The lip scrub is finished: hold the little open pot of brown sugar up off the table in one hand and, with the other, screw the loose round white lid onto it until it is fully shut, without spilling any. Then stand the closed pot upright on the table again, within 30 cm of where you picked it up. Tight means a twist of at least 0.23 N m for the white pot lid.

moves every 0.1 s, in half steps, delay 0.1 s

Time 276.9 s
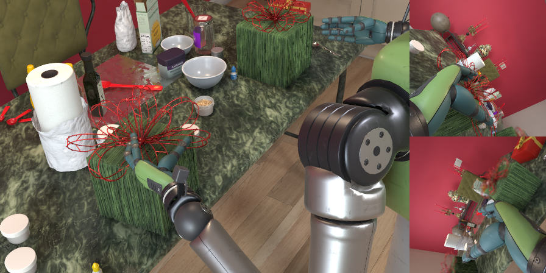C537 R580661580404488474472522593096t515488623i521606624m504606625r487607622l472604602e672681497 L466669472515489598599499484096t515512623i521394624m504394625r487393622l472396602e535693357

hold
Rt507504501i500503499m500501500
Rt537527501i501509496m500509499r500504499
Rt557557487i503525486m500522495r499513495l497504497
Rt548581466i505530479m500538483r497528485l494509493
Rt508585454i504527478m500534480r496530480l490516486
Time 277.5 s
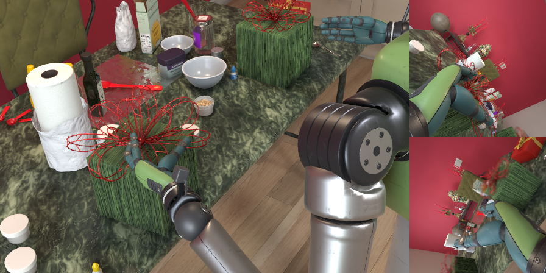C537 R580661580404489474472522593080t566528618i523622616m504624622r487617618l470606602e672681497 L466669472515489598599499484096t515512623i521394624m504394625r487393622l472396602e535693357

Rt485558465m501520484r496520485l491516485
Rt479528484i501505495m501508492r498509492l495507493
Ri501502498m500501499l498502497
Rt494497506i502493507m500476517r501488510l499498501
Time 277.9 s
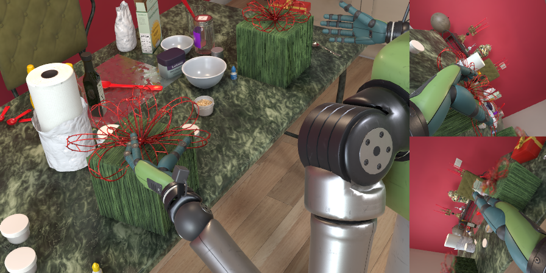C537 R580661580404489474472522593031t561600576i526640601m505652603r483643600l462619590e672681497 L466669472515489598599499484096t515512623i521394624m504394625r487393622l472396602e535693357

Rt491489513i502482514m500418518r503439521l502474513
Rt484483516i502476517m501394477r506402492l511434505
Rt479485510i502486509m501424440r506416448l516424470
Rt484489505i501489505m501473447r503461440l511453450
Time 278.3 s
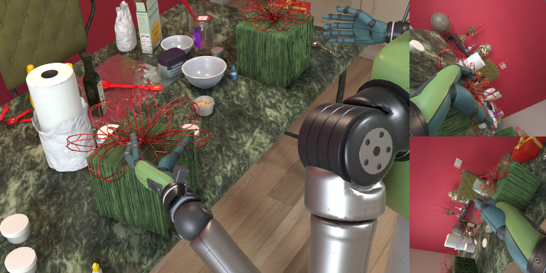C537 R580661580404489474472522593000t546587592i529620617m505550603r489556608l470565603e672681497 L466669472515489598599499484096t515512623i521394624m504394625r487393622l472396602e535693357

Rt492495501i500492504r501495466l507487464
Rt497497501m500501494
Rt500497502l501501495
R493504499503498497500t500498501m500500499l500502497 L502496494
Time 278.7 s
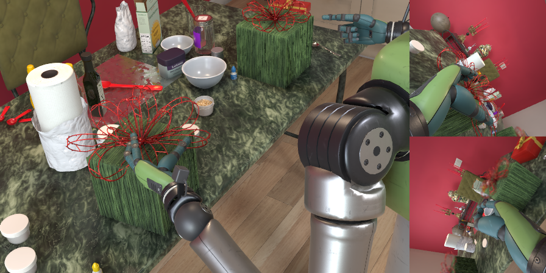C537 R580661580404489474472522593000t533580594i529611621m506540564r490537559l478536558e672681497 L466669472515489598599499484096t515512623i521394624m504394625r487393622l472396602e535693357

R480512496509496492500l500501498 L505492485
R458524491519494484500 L507482467500502500500
R431538486529492475500 L511470447
R412546480539488467500 L515460434500504500500
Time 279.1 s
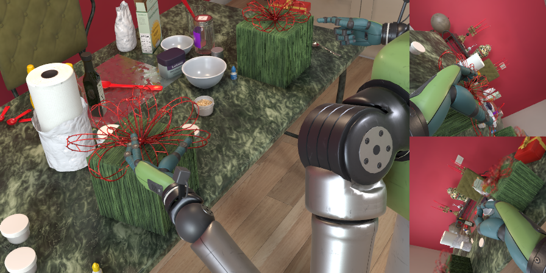C537 R574665578405500469470516594000t533578595i529610622m506540564r490537559l478537555e668681500 L467666467516489598599499484096t515512623i521394624m504394625r487393622l472396602e535689350

R400554478544486461500 L518456423r500501500
R408548479538488464500 L518462429500506500500
R431538483529490472500 L518472445
R442532485525492477500 L516482456501504498500
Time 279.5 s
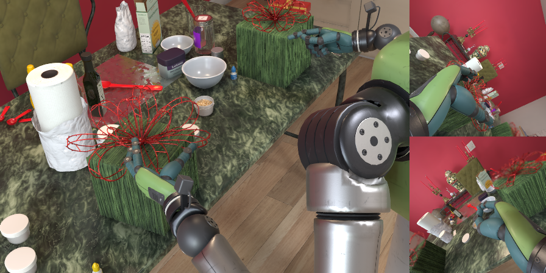C537 R554677574412533465462497592000t533578595i529610622m506540564r490537559l478537555e660680507 L471657451519490598598499481096t515512623i521394624m504394625r487394622l472396602e526666325

R445530487524492478500 L521484460503504500500t500499500i500501500m500502500r500502500l500501501e438368434
R428538483530490473500 L540508463503510500500t500496501i500502501m500501500e463390458
R406550478540488466500 L565538464504518498500i500503501m500501500r500501500e482418472
R394558473544486461500 L579564472504522498500i500503501m500503500r500502500l500502501e488456487
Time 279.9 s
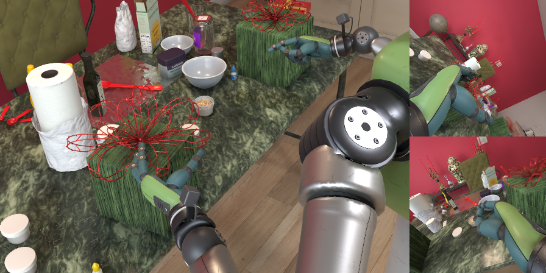C537 R540686570424556468453486587000t533578595i529610622m506540564r490537559l478537555e650679512 L478657442524489596597499476096t515510624i521396625m504395625r488396622l472397603e516641314

R391558470545484459500 L584576488504522498500t500497501i500503501m500502500l500499500e476486503
R393558472545486460500 L584576509504522498500m500501500r500504500l500502501e465516520
R391558473547486461500 L583572526503522500500t500490502i500504501m500501500r500504500l500504502e464542530
R391560470547486461500 L577562542503522500500t500497500i500503500m500504500l500502501e473560538
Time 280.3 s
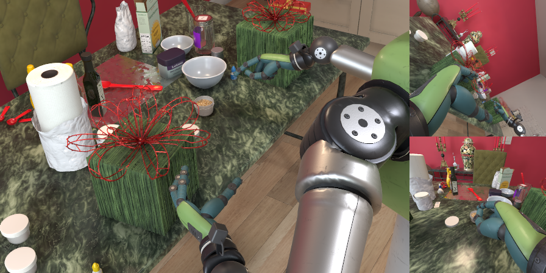C537 R517700564448584485437475574000t533578595i529610622m506540564r490537559l478537555e629678515 L498672441539485591592498460093t515506625i521399626m504397625r488399622l472400604e511644317

R397562473544486461500 L565548553503520500500i500501500m500501500r500502500l500501500
R409562475540488466500 L548532549502514501500t500489501i500504501m500504500
R424558478532490472500 L528520535499508502500t500501499i500501499
R452548485520494483500 L513510519t500491501i500504500m500504500
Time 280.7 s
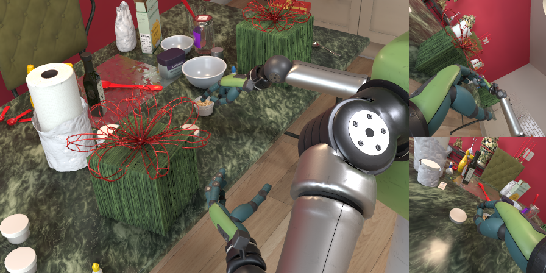C537 R497714559473596509423473558000t533578595i529610622m506540564r490537559l478537555e606675512 L511681450550482585586499449080t515497626i521404627m504401625r488402622l473405607e509656323

R478536495509498492500 Lt500507499i500496499m500501500
R497520500 Li500498499
hold
hold
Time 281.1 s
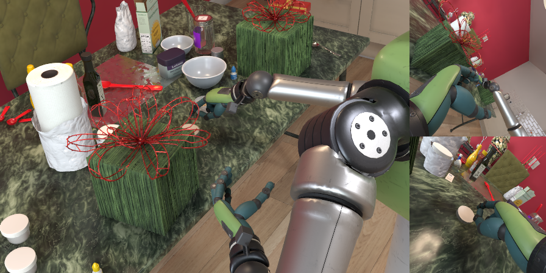C537 R492720558479597515420474555000t533578595i529610622m506540564r490537559l478537555e602675510 L512682452551483585586499448085t515502625i521403625m504403625r488402622l473406607e509656324

hold
R500510500
R498524499
R498540496
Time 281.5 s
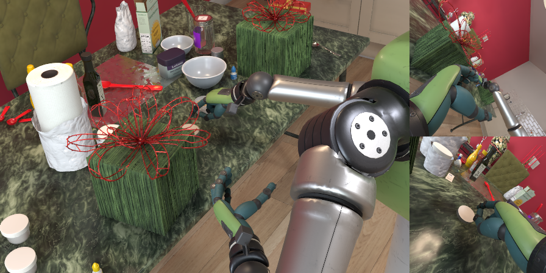C537 R492722558479597515420474555000t533578595i529610622m506540564r490537559l478537555e602675509 L512682452551483585586499448086t515504625i521403625m504403625r488402622l473406607e509656324

R500550497
R498546499
R498536499
R500524500
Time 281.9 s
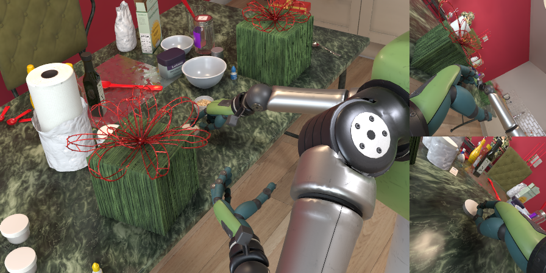C537 R492731558479597514420474555000t533578595i529610622m506540564r490537559l478537555e599676507 L512682452551483585586499448086t515504625i521403625m504403625r488402622l473406607e509656324

R502516501
Ri500501499
hold
Ri500499500
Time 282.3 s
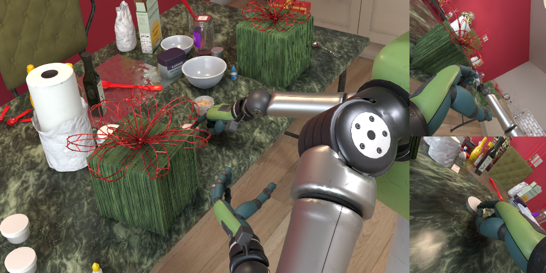C537 R492733558478597515420474555000t533578595i529612621m506540564r490537559l478537555e599676506 L512682452551483585586499448086t515504625i521403625m504403625r488402622l473406607e509656324

Ri499497501
Ri499496501
R504502498
R510502495i499496502
R522504490
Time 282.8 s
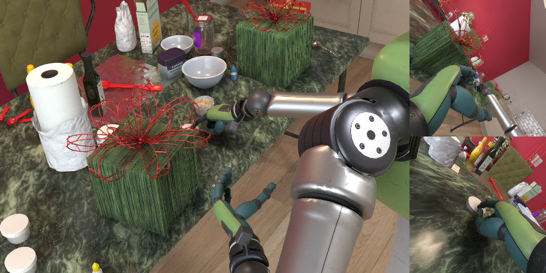C537 R493734557478597515420474555000t533578595i529612620m506540564r490537559l478537555e600677506 L512682452551483585586499448086t515504625i521403625m504403625r488402622l473406607e509656324

R537504484i500496502
R548504481i500495502
R552504479i500494502
R554504477i499494502
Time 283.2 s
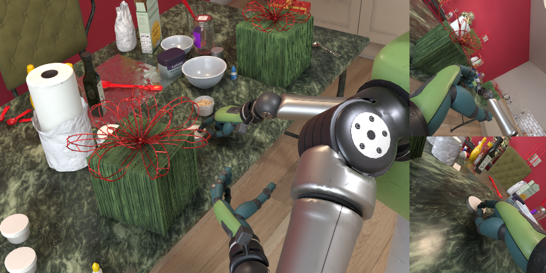C537 R500733554478596515421473555000t533578595i529612621m506540564r490537559l478537555e611682505 L512682452551483585586499448086t515504625i521403625m504403625r488402622l473406607e509656324

R554504477i499493502e562518498
R548504481
R536504486
R521504491
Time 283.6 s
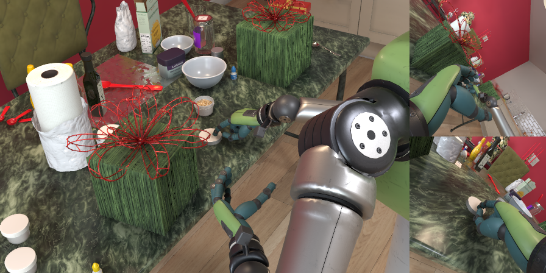C537 R511733550478596515421473555000t533578595i529610621m506540564r490537559l478537555e622686504 L512682452551483585586499448086t515504625i521403625m504403625r488402622l473406607e509656324

R511500496
R504488498i499494502
R500464500
R496442502i500498501
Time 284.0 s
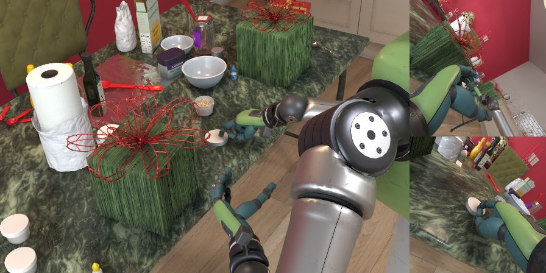C537 R513731549479597515420474555000t533578595i528606622m506540564r490537559l478537555e624686505 L512682452551483585586499448086t515504625i521403625m504403625r488402622l473406607e509656324

R493432502i501504499
R495436503i501505499
R495450503
R497470500
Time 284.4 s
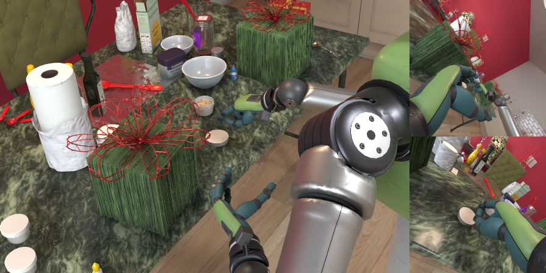C537 R512718549479597515420474555000t533578595i529609622m506540564r490537559l478537555e623683508 L512682452551483585586499448086t515504625i521403625m504403625r488402622l473406607e509656324

R499486502
R500496500
hold
hold
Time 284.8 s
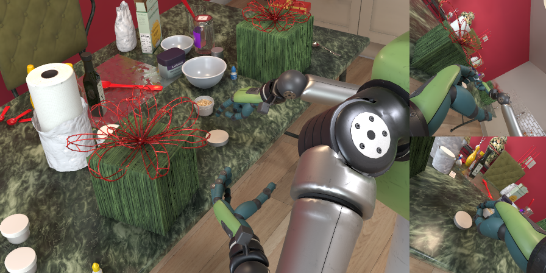C537 R511715550479597515420474555000t533578595i529610622m506540564r490537559l478537555e623683508 L512682452551483585586499448086t515504625i521403625m504403625r488402622l473406607e509656324

hold
R497500513500502500500
R491500532500504500500
R483498559500506500500
R478498581500510500500
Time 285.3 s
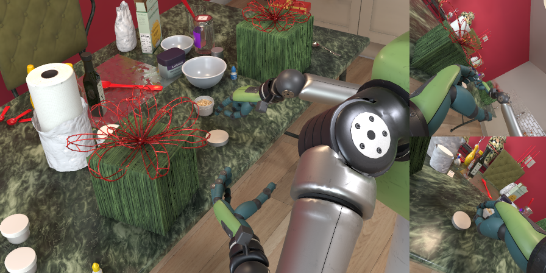C537 R510715554479597515421474556000t533578595i529610622m506540564r490537559l478537555e620681510 L512682452551483585586499448086t515504625i521403625m504403625r488402622l473406607e509656324

R473496600500512500500
R469498607502512501500
R472506597502512501500
R479516580500510500500
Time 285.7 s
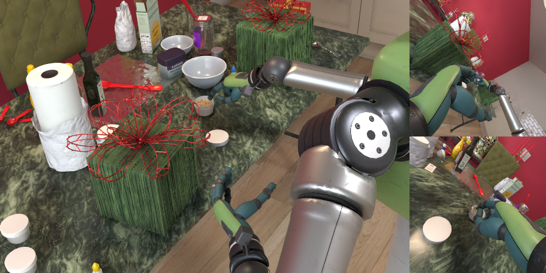C537 R504715576480597517426474563000t533578595i529610622m506540564r490537559l478537555e606671516 L512682452551483585586499448086t515504625i521403625m504403625r488402622l473406607e509656324

R488520548500506500500
R496520520
hold
R500504500
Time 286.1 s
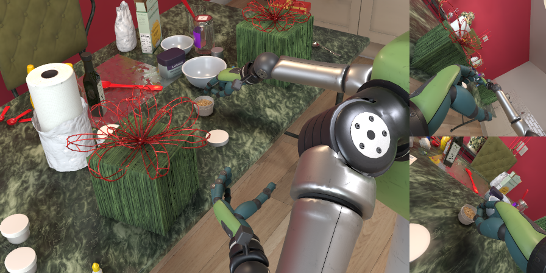C537 R502719584481597517429475565000t533578595i529610622m506540564r490537559l478537555e600667517 L512682452551483585586499448086t515504625i521403625m504403625r488402622l473406607e509656324

hold
hold
R501510498
R501520498
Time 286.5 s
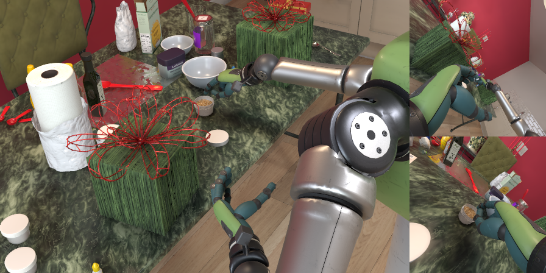C537 R502720584481597517429474565000t533578595i529610622m506540564r490537559l478537555e600667516 L512682452551483585586499448086t515504625i521403625m504403625r488402622l473406607e509656324

R501534498
R503542497
R503538497
R501528498
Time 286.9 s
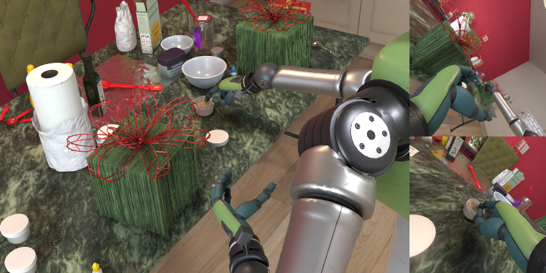C537 R502728584481597517429474565000t533578595i529610622m506540564r490537559l478537555e598668515 L512682452551483585586499448086t515504625i521403625m504403625r488402622l473406607e509656324

R500518500
R499512502
R499506502
R500502500
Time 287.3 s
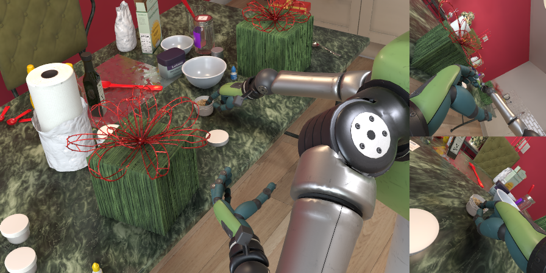C537 R502731584481597517429474565000t533578595i529610622m506540564r490537559l478537555e596667514 L512682452551483585586499448086t515504625i521403625m504403625r488402622l473406607e509656324

Ri500500499
hold
hold
hold
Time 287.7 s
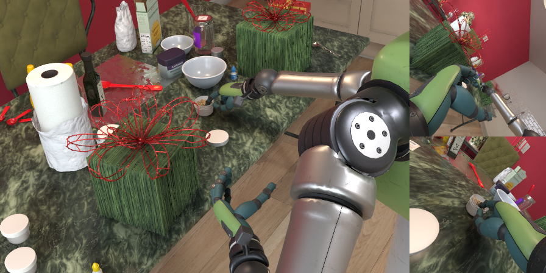C537 R502731584481597517429474565000t533578595i529610621m506540564r490537559l478537555e596667514 L512682452551483585586499448086t515504625i521403625m504403625r488402622l473406607e509656324

R504500498
R510500495i500500501
R518498491
R525498490e543522502
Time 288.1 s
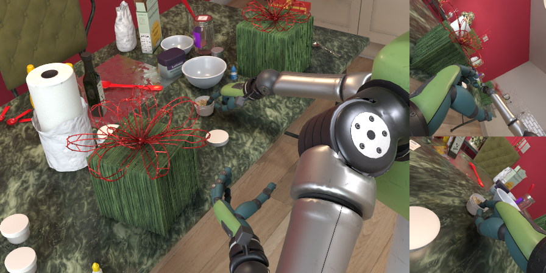C537 R504730583481597517429474565000t533578595i529611621m506540564r490537559l478537555e600670514 L512682452551483585586499448086t515504625i521403625m504403625r488402622l473406607e509656324

R532500488e550524503
R531498485
R531498485500500500500
R531498485
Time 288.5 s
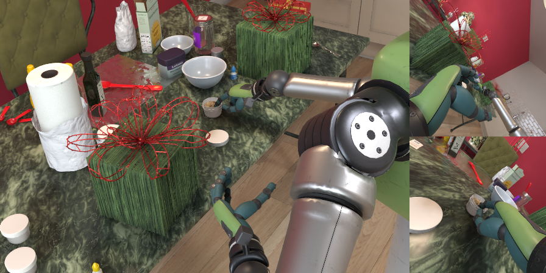C537 R511730580481597518429474565000t533578595i529610622m506540564r490537559l478537555e610675514 L512682452551483585586499448086t515504625i521403625m504403625r488402622l473406607e509656324

R533498486
R530498486
R530498486
R529498488
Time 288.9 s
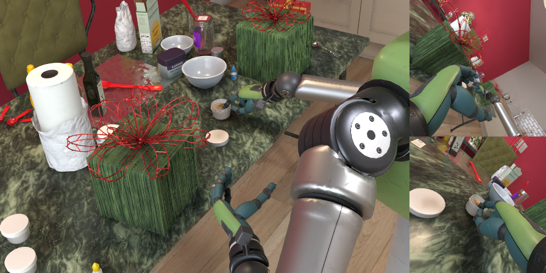C537 R518730577481597518429474565000t533578595i529610622m506540564r490537559l478537555e619679512 L512682452551483585586499448086t515504625i521403625m504403625r488402622l473406607e509656324

R521500491i500501499
R512500495i500499500
R501496498i500499500
R496490502
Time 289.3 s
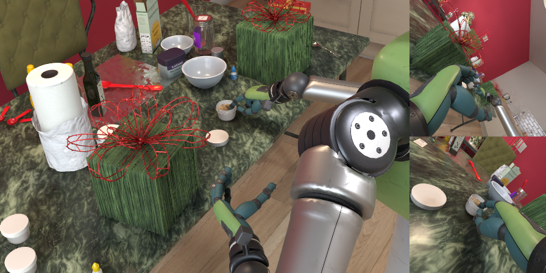C537 R521729575481597518429474565000t533578595i529610621m506540564r490537559l478537555e622680512 L512682452551483585586499448086t515504625i521403625m504403625r488402622l473406607e509656324

R493472502
R493452502
R496436502
R500432500
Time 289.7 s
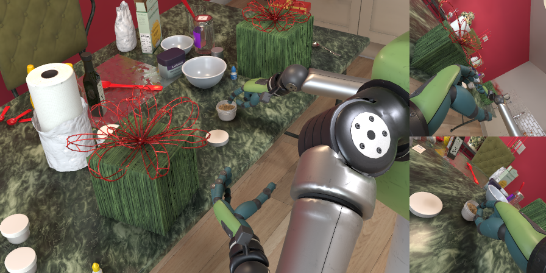C537 R520720576481597518429474565000t533578595i529609621m506540564r490537559l478537555e622678514 L512682452551483585586499448086t515504625i521403625m504403625r488402622l473406607e509656324

R503444500
R500462500
R499480502
R500494500
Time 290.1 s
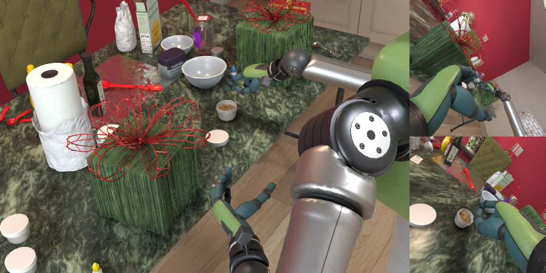C537 R520711576481597518429474565000t533578595i529609621m506540564r490537559l478537555e623676516 L512682452551483585586499448086t515504625i521403625m504403625r488402622l473406607e509656324

hold
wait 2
Rt499493508i499500501m500499505
Rt496469525i497499502m500499522r500501501
Rt491441530i496497502m500526552r500500502l501501501
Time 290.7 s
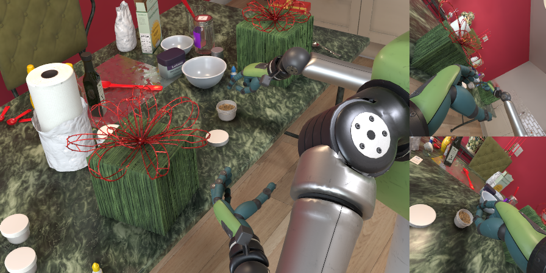C537 R520711576481597518429474565000t532568606i528610622m506538572r490538559l478537555e623676516 L512682452551483585586499448086t515504625i521403625m504403625r488402622l473406607e509656324

Rt487426519i496496502m500559554r500501505l501501503
Rt486441504m501557533r500501504
Rt490466496m501535508
Rm501518499r500501501l500500501
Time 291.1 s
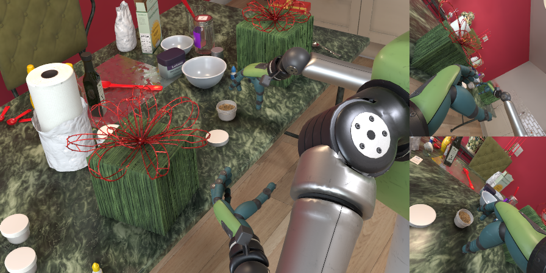C537 R520711576481597517429474565094t517493625i524606624m506596626r490539564l479538558e623676516 L512682452551483585586499448086t515504625i521403625m504403625r488402622l473406607e509656324

Rr500501501
Rr500501501l501501501
Rt500499500r500501501 Li500499500
Rr500501501l500501501 Lt500502499i501497500m500499500r500506500l499497499
Lt500505499i502495500m501496500r500529495l501514503
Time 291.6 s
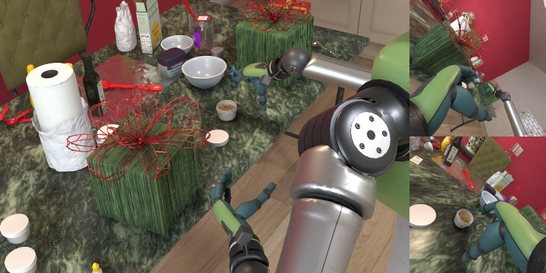C537 R520711576481597518429474565096t515488623i524606624m507606625r490540565l479539559e623676516 L512682452551483585586499448086t515504625i521402625m504403625r488402622l473405607e509656324

Rr500500501 Lt500507499i502493499m502493500r501551474l505544494
Lt500507499i502495499m502493500r502547450l507555469
Lm501495500r500525457l503535452
Lr501504476l501509463
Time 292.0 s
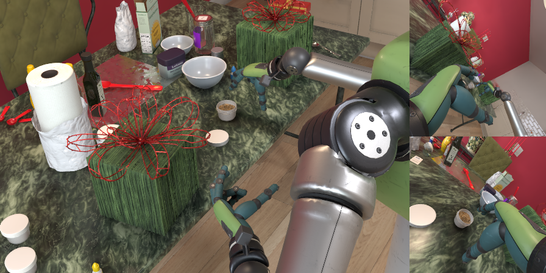C537 R520711576481597518429474565096t515488623i524606624m507606625r490540566l478539560e623676516 L512682452551483585586499448096t515512623i524395624m506395625r488459582l479459588e509656324

Lr501500492l500499486
Lr501499496l501501497
R499500502499504502500t500501500i500499500 L502506504t500495501i500508501m500505500r500500497l500500497
R497500503496510505500e495502496 L501516514l500499497
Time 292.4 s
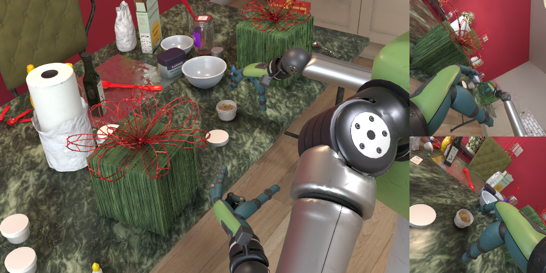C537 R520711576481597518429474566096t515488623i524606624m507606625r490540566l478539560e623677516 L512682452551483585586499448096t515512623i524395624m506394625r490459567l479462562e509657324

R496500502492522509500t500502501i500498501m500498501e489508488 L501534530501498498500t500495501m500505500
R493500505490536515500 L501558551501496498500t500495501m500505500
R489500507486546520500t500503501i500496501m500499500 L505576568500494500500t500492502i500504501
R491500508483552523500t500507502i500495501m500498500r500500499l501500499e462514473 L506586576502494501500t500499500i500500501m500501500
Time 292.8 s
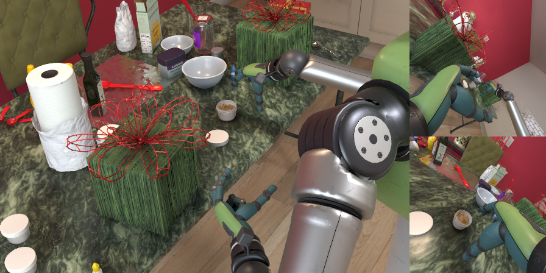C537 R518711577476596516447474580096t515490624i524604625m506605626r490540566l478539560e618680511 L512692460549482585587499450088t515505625i524403625m506401625r490460566l478461560e513671334

R491500508482556524500t500503501i500498500m500499500r499500500l501500500e468502486 L508588583502492501500t500497500i500502500m500502500
R489498509481560526500t500502500r500500501e464496490 L512586591500490500500t500489501i499506500m500506500r500500498l501500498
R489498509482558524500t500511502i500495501m500494500r500500499l500500499e453498481 L519574595501488498500t500501499i500499499m500501500r501500500l501500500
R489498507482558524500t500499500i500498500m500499500r501500500l500499500e444500473 L528564600501488498500m500498500r500500501
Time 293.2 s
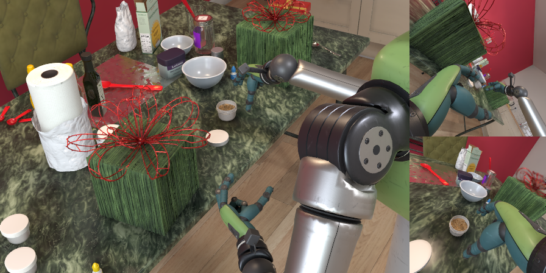C537 R516710579465593515490480598092t515495625i524600625m506603626r490540566l479539560e610680507 L515710479543480588590500456075t515497626i523408626m506406625r490460565l479461559e522689354

R489500507482556524500t500501499i500497500m500496500r500501500 L537550605501486498500t500507499l500500501
R489500507483554523500t500500499i499500500l500500501 L543534610501482498500
R492500506486544520500t500513501i500495501m500492500r500500498l500501498 L551516609501482498500
R492498503491530513500t500499500i500499500m500497500r500499500l500501500e470488495 L557500609503480500500
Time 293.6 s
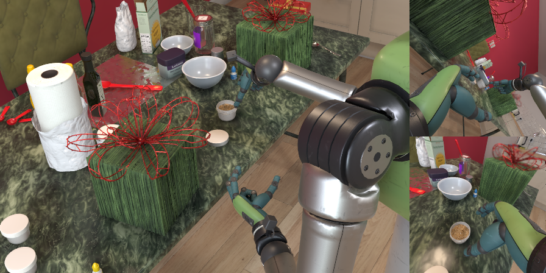C537 R513710580456588519532495595083t515499625i523597626m506598626r490541566l479539560e598679502 L523720503533478592594500466086t515504624i524403625m506403625r490460566l479461560e538699379

R497500503495516506500t500506500i500497500m500496500e489490507 L558488602503480500500
Rt501518499i500491500m500491499r500501498l500500498e496494507 L560478596504482498500e559500597
R500500500500502500500t500495499i500502500m500500499r500500501l500499500 L549476576501486498500e526494577
Rt500489499i500504499m500504500r500500501 L533482551500490500500e510494553
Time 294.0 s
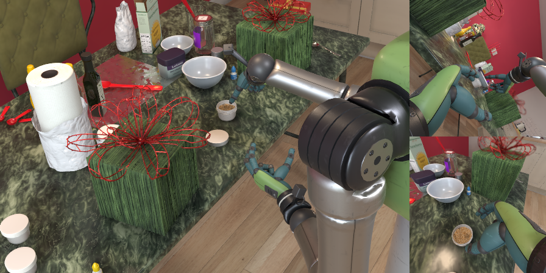C537 R513710581455587521542500591061t516513626i523589626m506589625r490540564l478539558e597677503 L535716525520474594598500479086t515504625i524403625m506403625r490460566l479461560e550700400

L518492528500494500500e504496529
Le500498513
L502498501
hold
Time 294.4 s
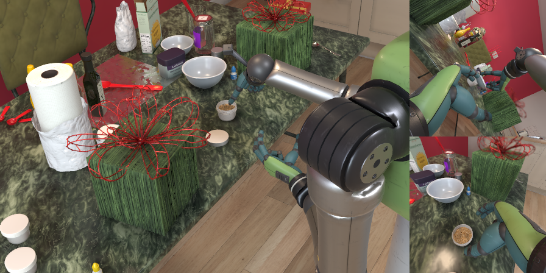C537 R512710581455587521542500591081t515499625i523595625m506595625r490540566l478538559e597677503 L538714530517474595599500483086t515504625i524403625m506403625r490460566l479461560e551699404

hold
R496510502i500499500m500499500
R489522504t500504500i500497500m500497500r500500499l501501500e495490509 L500500500
R479536506t500501500m500498500r499500500e487482515
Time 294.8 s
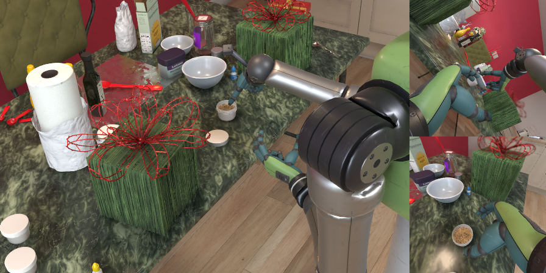C537 R512712581455587521542500591081t515499625i523594625m506595625r490540566l478539559e596676504 L538714530517474595598500483086t515504625i524403625m506403625r490460566l479461560e551699404

R474548509e480472520
R472548508t500506501i500496501m500496500r500500499l500500499e476468519
R475542510t500503500i500497500r500500501l500500501e471466515
R484530507i500496500m500495500r500500501l500500501e475472510
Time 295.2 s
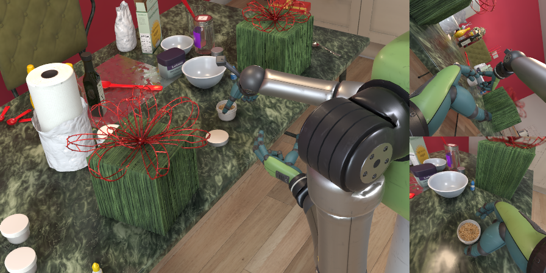C537 R506721583455587521542500591073t516503625i523590626m506591625r490540565l479539559e591670507 L538714530517474595598500483086t515504625i524403625m506403625r490460566l479461560e551699404

R490518505t499500499i500497500m500495500e485482505
R497508503t499501499i500496500m500495500e493490505
R499504502t500503500i500496500m500495500e499494507
R500502500t500504500i500496500m500495500e502494507
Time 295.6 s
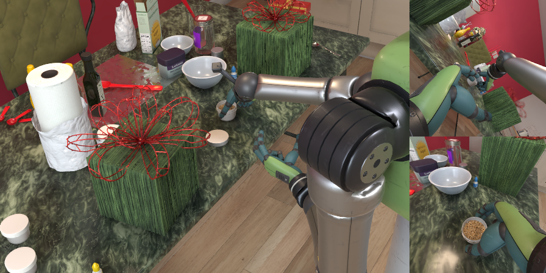C537 R505725583455587521542500591066t515504624i523585626m506585625r490540566l479539560e589667509 L538714530517474595598500483086t515504625i524403625m506403625r490460566l479461560e551699404

Rt500505500i501496500m500495500e502496507
R500498500i501496500m500495500
Rt500504500i500495500m500495500
Rt500505500i500495500m500495500
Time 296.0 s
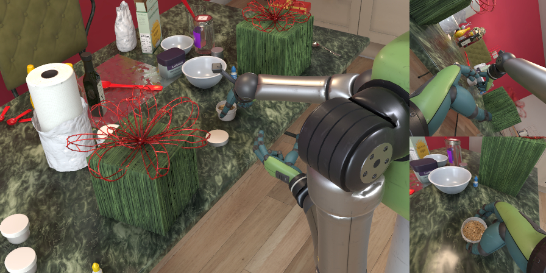C537 R505725584455587521542500591055t515509624i524581626m506579625r490540566l479539560e589666510 L538714530517474595598500483086t515504625i524403625m506403625r490460566l479461560e551699404

Rt501500500i500495500m500499500
Rt500506500i500498500m500498499r500500499l500500499
Rt501514499i499495499m500495498r500500497l500500497
R500498500t501520498i499493499m500492498l501500497
R500490500t501518498i499492499r500500497
